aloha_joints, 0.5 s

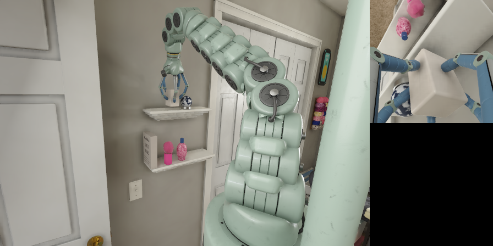R joints 105 10 -24 -1 36 34 21, 373 -490 360, 14 -48 -87, 40 -77 49, 61, tips 0 -37 191, 32 -10 190, 24 33 191, -19 26 190, -30 -10 190. Torso joints 396. Camera 123 352 401, 21 -96 -20, -98 -22 3
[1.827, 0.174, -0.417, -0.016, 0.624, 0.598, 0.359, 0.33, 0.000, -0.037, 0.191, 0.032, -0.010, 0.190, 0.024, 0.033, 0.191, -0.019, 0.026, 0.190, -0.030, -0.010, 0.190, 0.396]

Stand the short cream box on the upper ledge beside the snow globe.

[1.599, 0.210, -0.365, 0.016, 0.403, 0.573, 0.346, 0.25, 0.000, -0.024, 0.188, 0.014, -0.004, 0.185, 0.015, 0.013, 0.185, -0.010, 0.019, 0.188, -0.019, -0.009, 0.188, 0.397]
